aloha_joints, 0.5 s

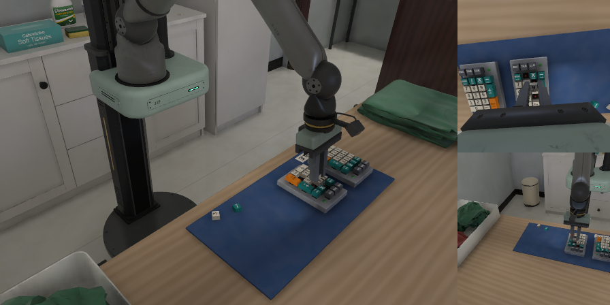R joints -4 47 3 89 -4 36 9, 651 58 71, 14 1 -99, 0 -100 -1, 16. Torso joints 522. Base. Camera 978 -572 596, -57 59 -57, 70 71 2
[-0.062, 0.822, 0.051, 1.548, -0.072, 0.632, 0.150, 0.15, 0.522, 0.000, 0.000, 0.000]

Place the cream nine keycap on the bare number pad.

[-0.075, 0.854, 0.040, 1.547, -0.083, 0.603, 0.156, 0.06, 0.522, 0.000, 0.000, 0.000]
